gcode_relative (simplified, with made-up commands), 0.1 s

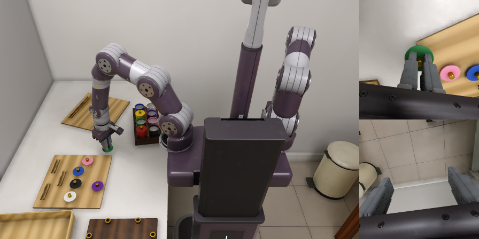R 309 -273 113, 0 0 -100, 0 100 0, 94. L 199 503 72, -1 0 -100, -81 59 1, 12. Base. Camera -732 190 1072, 74 -1 -67, -1 -100 1

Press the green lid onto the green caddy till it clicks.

T2 G91 G1 X17.1 Y-13.6 Z8.0 A0.0 B0.0 C0.0 S0.0
